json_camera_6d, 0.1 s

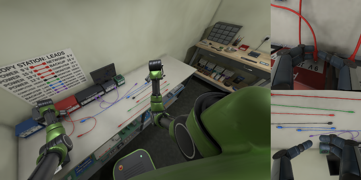R 125 -91 799, -22 46 86, -68 56 -47, 16, tips 0 -17 130, 12 16 131, -12 16 131. L -636 244 812, 19 45 87, -80 59 -13, 5, tips 0 11 128, 12 -11 130, -12 -11 131. Base. Head -24 50. Camera 1661, 0 -64 -77
{"right": {"position": [0.125, -0.091, 0.799], "rotation": [0.696, 0.692, -0.191, -0.684, 0.557, -0.471], "gripper": 0.016, "thumb": [0.000, -0.017, 0.130], "index": [0.012, 0.016, 0.131], "middle": [-0.012, 0.016, 0.131]}, "left": {"position": [-0.636, 0.244, 0.812], "rotation": [0.572, 0.672, -0.471, -0.798, 0.588, -0.130], "gripper": 0.005, "thumb": [0.000, 0.011, 0.128], "index": [0.012, -0.011, 0.130], "middle": [-0.012, -0.011, 0.131]}, "base": [0.000, 0.000, 0.000], "head": [-0.420, 0.874]}

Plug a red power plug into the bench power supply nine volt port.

{"right": {"position": [0.124, -0.091, 0.799], "rotation": [0.696, 0.692, -0.191, -0.683, 0.558, -0.471], "gripper": 0.016, "thumb": [0.000, -0.017, 0.130], "index": [0.012, 0.017, 0.131], "middle": [-0.012, 0.017, 0.131]}, "left": {"position": [-0.639, 0.241, 0.813], "rotation": [0.560, 0.709, -0.428, -0.813, 0.569, -0.122], "gripper": 0.000, "thumb": [0.000, 0.000, 0.122], "index": [0.012, -0.002, 0.125], "middle": [-0.012, -0.001, 0.126]}, "base": [0.000, 0.000, 0.000], "head": [-0.420, 0.874]}
